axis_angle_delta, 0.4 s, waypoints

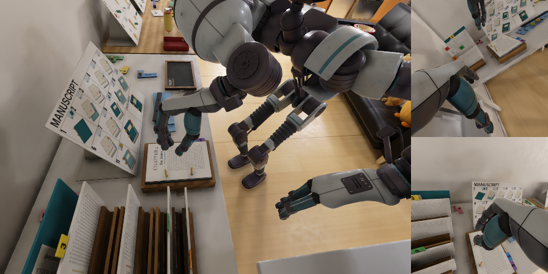R 719 210 230, 32 17 -93, 54 -84 3, 15, tips 22 40 153, 30 76 154, 5 76 155. L 475 479 157, 0 0 -100, -92 39 0, 119, tips 22 14 152, 30 -130 154, 6 -130 154. Base. Camera 820 481 614, -37 -52 -77, -86 50 8

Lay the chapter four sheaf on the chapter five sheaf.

right position: 5.5 10.7 0.9; rotation: -0.63 -0.25 0.74 24.9; gripper: 1.5; thumb: 0.0 -0.1 0.0; index: 0.0 0.0 0.0; middle: 0.0 0.0 0.0
left position: 0.0 0.0 0.0; rotation: -0.33 -0.78 0.52 0.1
base: 0.0 0.0 0.0
